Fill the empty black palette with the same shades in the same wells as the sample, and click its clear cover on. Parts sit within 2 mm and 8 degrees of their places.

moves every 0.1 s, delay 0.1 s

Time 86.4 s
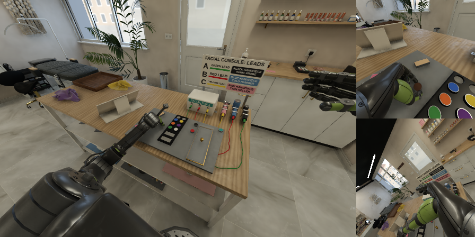C541 R569526304412510547546490588096t515488623i521606624m504606625r487607622l472604602e609596233 L470632396539586534566500425012t515473624i515436625m506456571r490460563l479461557e420610303

L510481505m500500497r500500497l501500498
L521483511i502511497m500500497r500500497l500500498
L532488519
L539493523m500500497r500499497l500500498
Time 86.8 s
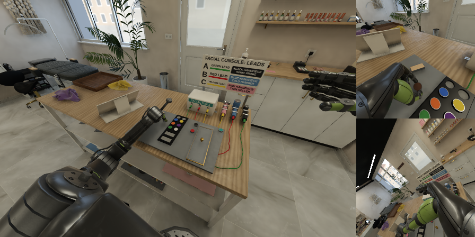C540 R569526304412510547546490588096t515488623i521606624m504606625r487607622l472604602e609596233 L476626400539586534566500425011t515472624i515436625m506456568r490460560l479460554e424609308

L542496524
L541499524m500500497r500499498l500499498
L532502518
L521504511t500490498m500499498r500499498
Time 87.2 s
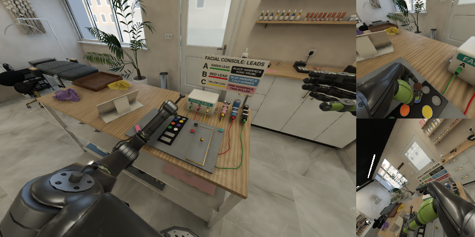C541 R569526303412510547546490588096t515488623i521606624m504606625r487607622l472604602e608596233 L495626412539586534566500425011t515472624i516436625m506456564r490459558l478459552e446606318

L510505505e510496505
L503505501r499499499l500499499
L499503500
L499501499
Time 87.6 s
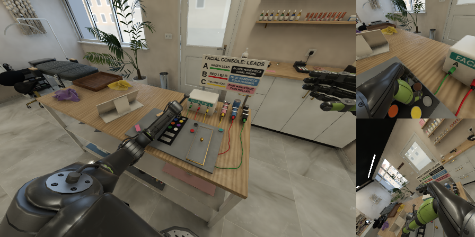C541 R569526303412510547546490588096t515488623i521606624m504606625r487607622l472604602e609596233 L498629413539586534566500425012t515473624i516436625m506455563r490458556l478458551e449605319

hold
hold
hold
L499501499
L499502499
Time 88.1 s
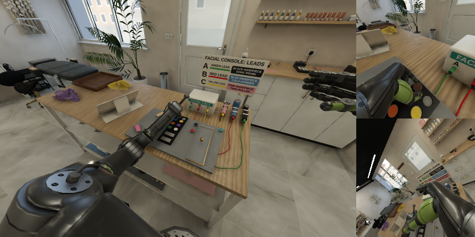C541 R569526303412510547546490588096t515488623i521606624m504606625r487607622l472604602e609596233 L498629413539586534566500425012t515473624i516436625m506455563r490458556l478458551e449605319

L499502499t502489497i501510497r500499500
L500502499
L500502499
L500501499
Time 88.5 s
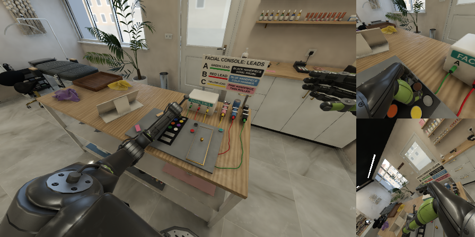C541 R569526303412510547546490588096t515488623i521606624m504606625r487607622l472604602e609596233 L498630413539585534566500425012t515472624i515436625m506455563r490457556l478458551e449606319

L499501499
L499502499t500492498i501508498
Lt500497499i500503499
L500500499t500501500i500499500
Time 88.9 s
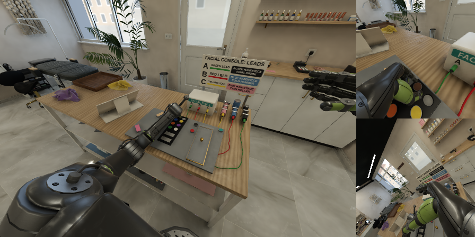C541 R569526303412510547546490588096t515488623i521606624m504606625r487607622l472604602e609596233 L497632413539586534566500425012t515472624i515435625m506455563r490457556l478458551e449606318

L500499499t500503500i500497500
L500498499t500503500i500497500
hold
Li500498500m500501502r500501501l500501501
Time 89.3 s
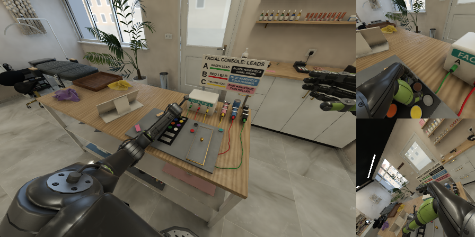C541 R569526303412510547546490588096t515488623i521606624m504606625r487607622l472604602e609596233 L497632414539586534566500425017t515475624i515432625m506455563r490457556l478458551e449606318

Lm500501505r500501504l500500503
Li500499500m500502507l500501503
L499497499m500501507r500501507l501503504
L499492499m500500505l501502504
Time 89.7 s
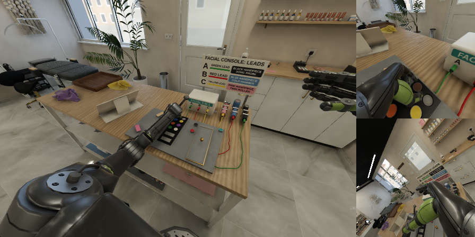C541 R569526303412510547546490588096t515488623i521606624m504606625r487607622l472604602e609596233 L497631413539586534566500425017t515476624i515430625m506457570r490459561l478460555e449606318

L501487498t500505501i500495500m500499503r500501505l500500503
L510484494500505500500m500500502r500500502l500499503
L521483489500510500500m500500502l501500502
L531486484500513500500t500502500r500500501l501500501
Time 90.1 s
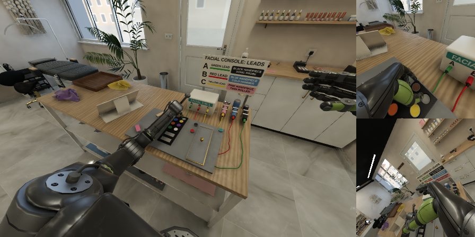C541 R569526303412510547546490588096t515488623i521606624m504606625r487607622l472604602e609596233 L501626412540586532562500422023t515480625i515426625m506457573r490460565l478460558e449605319

L539490481500516499500l501500501
L541493479500517499500e508499501
L541495479500517500500
L541496480501517499500
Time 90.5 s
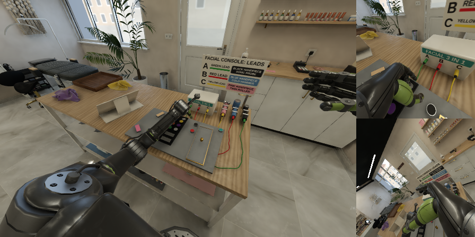C541 R569526303412510547546490588096t515488623i521606624m504606625r487607622l472604602e609596233 L520623402548586520539500408025t515481625i515425625m506457574r490460566l479461560e453605319

L542497480500516499500
L542498479500516499500
L541499479500517499500
L541500479500517499500
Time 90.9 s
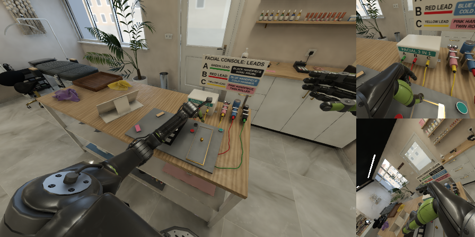C541 R569526303412510547546490588096t515488623i521606624m504606625r487607622l472604602e609596233 L537622394552585509518500402025t515481625i515425625m506457574r490460566l479461560e458605319

L542500479501516499500e518494502
L542502479501516500500
L539505481500516500500
L531506485500513499500
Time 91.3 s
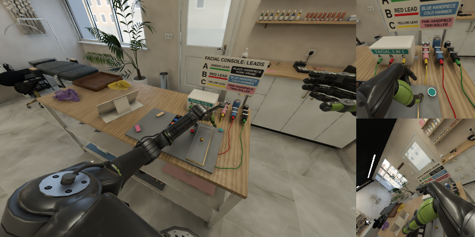C541 R569526303412510547546490588096t515488623i521606624m504606625r487607622l472604602e608596233 L558624384553585494489500401025t515481625i515425625m506457574r490460566l479461560e469603319

L520507489500509499500
L509507494
L502505498
L498503499500500500500
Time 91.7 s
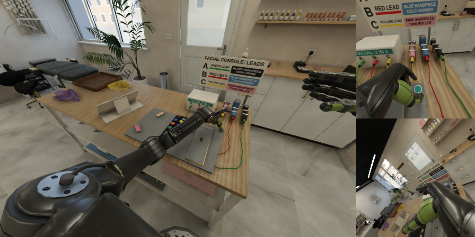C541 R569526303412510547546490588096t515488623i521606624m504606625r487607622l472604602e608596233 L564627381553584490481500402025t515481625i515425625m506457574r490460566l479461560e472602319

L498501499
hold
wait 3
L498499500
hold
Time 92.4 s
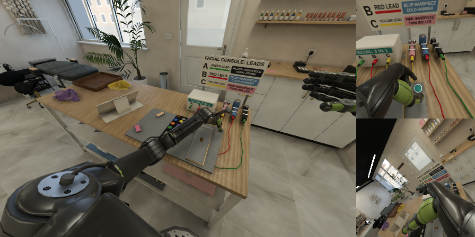C541 R569526303412510547546490588096t515488623i521606624m504606625r487607622l472604602e608596233 L564628381553584490481500402025t515481625i515425625m506457574r490460566l479461560e472603318

L498499500
hold
hold
L500502501
L501507502t500499500
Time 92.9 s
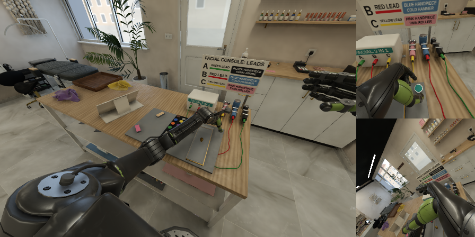C541 R569526303412510547546490588096t515488623i521606624m504606625r487607622l472604602e608596233 L563628381553584490481500402025t515481625i515425625m506457574r490460566l479461560e471603318

L501509501t500494499i500505499m500500499r500500499l500500499
L500510500t500497500i500503500m499500500l500501500
L500506499t500496500i500504500
L499502499t500501500i500499500m500500501
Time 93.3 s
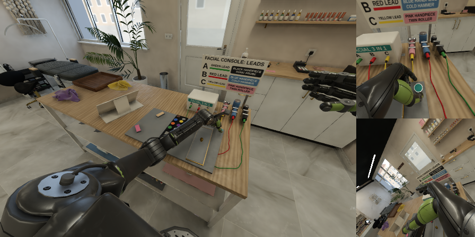C541 R569526303412510547546490588096t515488623i521606624m504606625r487607622l472604602e608596233 L564632382553584490481500402020t515477624i515428625m506457574r490460566l479461559e472603318

Lt500501500i500500501
Li500500501
Li500501500
hold
L499499499t500495500i500507499
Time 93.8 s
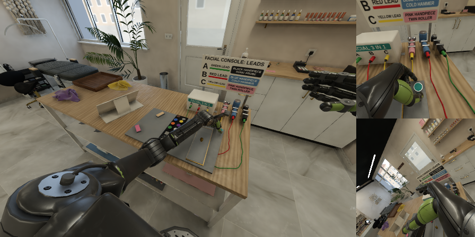C541 R569526303412510547546490588096t515488623i521606624m504606625r487607622l472604602e608596233 L564633382553584490481500402020t515478624i515428626m506457574r490460566l479461560e472603318

L500501499i500505500
L500502499i500505500
L500501499t500496500i500504500
Lt500501500
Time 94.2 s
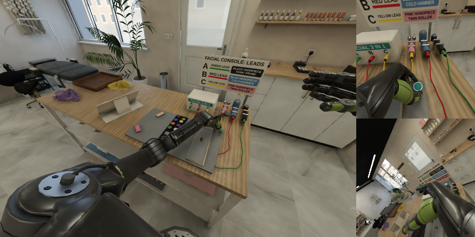C541 R569526303412510547546490588096t515488623i521606624m504606625r487607622l472604602e608596233 L564634382553584490481500402013t515473624i515434626m506457574r490460566l479461560e473604317

Lt500496499i500504499m500500499l500499499
Lt501492498i501508498m500500497r500500497l500499498
L499498499t501488497i501510497l501500497
L499491499m500500497r500500497l501499497
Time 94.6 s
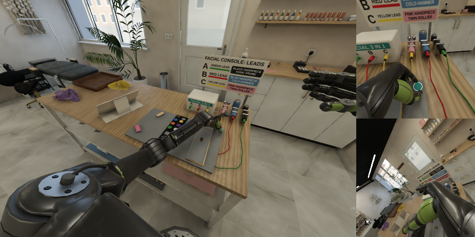C541 R569526303412510547546490588096t515488623i521606624m504606625r487607622l472604602e608596233 L564634382553584490481500402011t515473624i515435625m506457572r490460563l479461558e473604317

L497483500t501488497i502511497m500500497r500500497
L488480504500496500500i502511497m500500497r500500497l501500498
L477482509500492500500m500500497r500500497l500500498
L466486514500489500500m500500497l500500498
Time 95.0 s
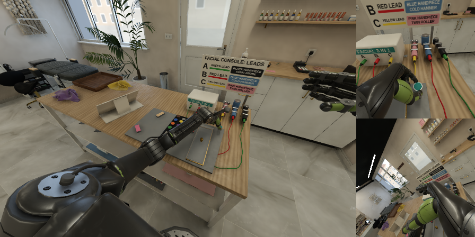C541 R569526303412510547546490588096t515488623i521606624m504606625r487607622l472604602e608596233 L561628383553585492486500401011t515472624i516435625m506457569r490460561l479460555e471603318

L459489518500487500500m500500497r500499497l500500498e477502504
L456493519500486500500e476502503
L456495519500486499500m500500497l500499498e478503501
L456497519500487500500e479502500
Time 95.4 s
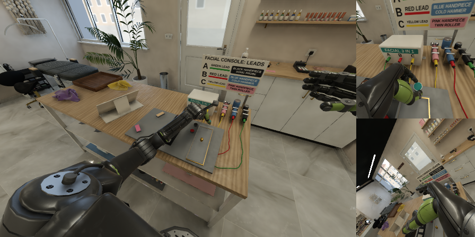C541 R569526303412510547546490588096t515488623i521606624m504606625r487607622l472604602e609596233 L541623393554584505508500400011t515472624i516435625m507457565r490459557l479460552e459605319

L456498519500487500500m500499498r500499499e481501500
L456499519500486500500e482501500
L457501518500486500500
L457502518500487500500m500499499r499499499l500499499
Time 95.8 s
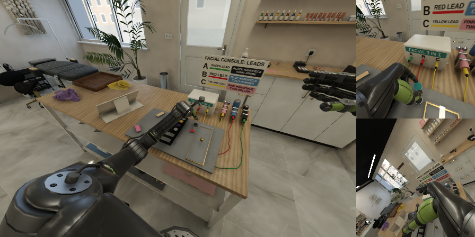C541 R569526303412510547546490588096t515488623i521606624m504606625r487607622l472604602e609596233 L522623402552584516529500404011t515472624i516435625m507456563r490458557l478459551e451605319

L459505518500487500500
L467506514500489500500
L478507508500493500500
L489507504500496501500
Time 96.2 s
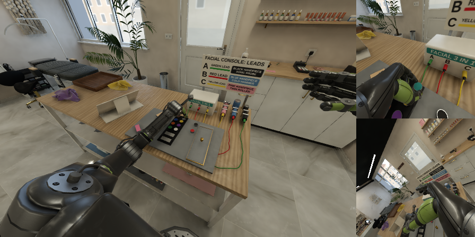C541 R569526303412510547546490588096t515488623i521606624m504606625r487607622l472604602e609596233 L508626408549584523543500409012t515472624i516435625m507455562r490458556l478458551e447606318

L497506501
hold
L500500499
hold
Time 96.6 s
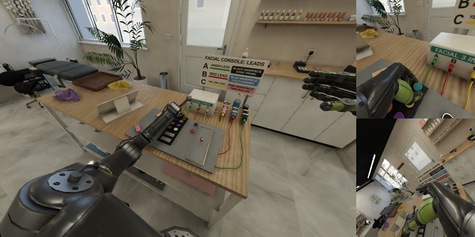C541 R569526303412510547546490588096t515488623i521606624m504606625r487607622l472604602e609596233 L506628409548584524545500411012t515472624i516435625m507455562r490458556l478458551e446606318

hold
hold
hold
L501499498
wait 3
L500500498
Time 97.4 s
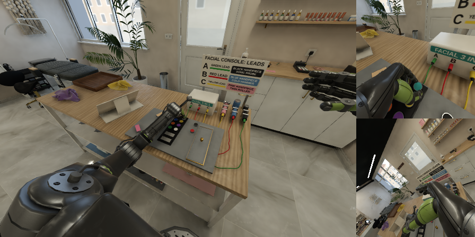C541 R569526303412510547546490588096t515488623i521606624m504606625r487607622l472604602e609596233 L507629409548584524545500411012t515472624i516435625m507455562r490458556l478458551e446607318

L500501498
L500501498
L500501498
L500501499
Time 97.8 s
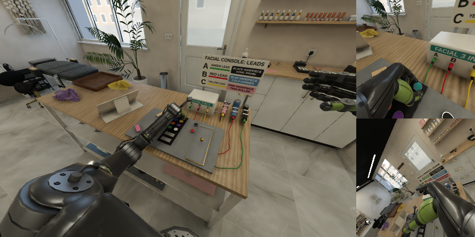C541 R569526303412510547546490588096t515488623i521606624m504606625r487607622l472604602e609596233 L507630408548584524545500411012t515472624i516435625m507455562r490458556l478458551e446607317

hold
L500500499
hold
hold
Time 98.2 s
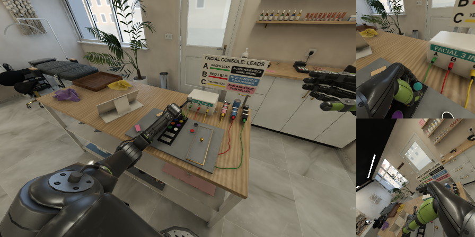C541 R569526303412510547546490588096t515488623i521606624m504606625r487607622l472604602e609596233 L507630409548584524545500411012t515472624i516435625m507455562r490458556l478458551e446607317

hold
L499499499
L498500499
hold
L499500500
L500501500
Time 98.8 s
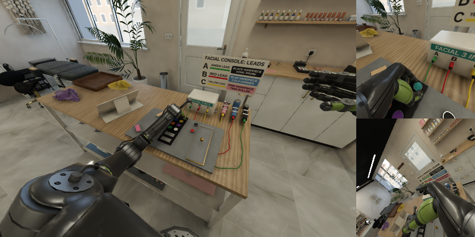C541 R569526303412510547546490588096t515488623i521606624m504606625r487607622l472604602e609596233 L507631409548584524545500410012t515472624i516435625m507455562r490458556l478458551e446607317

L500502499t500492498i501508498
Lt500497499i500503499
L500500499t500501500i500499500
L500499499t500503500i500497500
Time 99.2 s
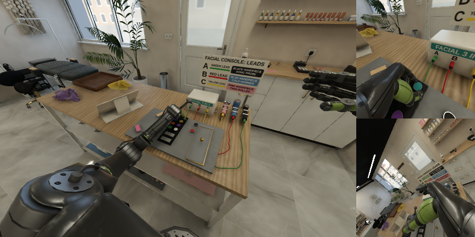C541 R569526303412510547546490588096t515488623i521606624m504606625r487607622l472604602e609596233 L507632409548584524545500411013t515473624i515434625m507455562r490458556l478458551e446608317

Lt500503500
hold
hold
hold
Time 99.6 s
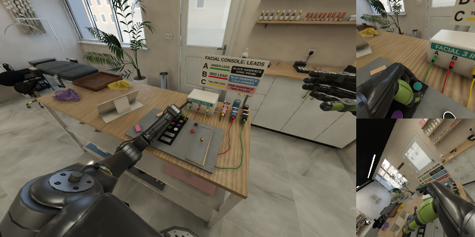C541 R569526303412510547546490588096t515488623i521606624m504606625r487607622l472604602e609596233 L507632409548584524545500411017t515475624i515432625m507455562r490458556l478458551e446608317

hold
L499492499
L497485499t500505500i500494500m500501502r500501502l500501501
L488483502500497500500m500501506r501503503e493493505
